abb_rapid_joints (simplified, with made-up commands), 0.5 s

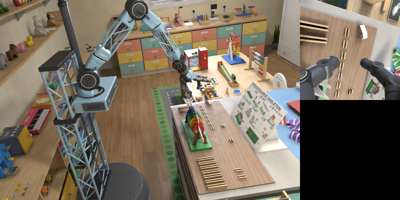R joints -18 41 5 112 33 3 -30, 720 290 204, 35 23 -91, 88 26 41, 42, tips 0 -34 176, 30 123 159, 0 31 178, -30 124 157. Torso joints 618. Camera 611 -1371 1071, -12 87 -48, 99 7 -12
MoveAbsJ [-17.9,41.1,5.0,112.2,33.2,3.0,-29.7], v10, fine, tool0;
g_MoveTo 42.0;
Set_thumb [0.0,-34.0,175.8];
Set_index [30.3,122.6,158.9];
Set_middle [0.0,31.3,178.1];
Set_ring [-30.3,124.4,157.1];
Set_torso [618.3];

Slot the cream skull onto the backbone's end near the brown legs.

MoveAbsJ [-22.8,56.8,-2.7,82.4,27.7,34.7,-24.8], v300, fine, tool0;
Set_thumb [0.0,-34.1,175.7];
Set_index [30.3,124.8,156.8];
Set_middle [0.0,30.8,178.1];
Set_ring [-30.3,123.9,157.6];
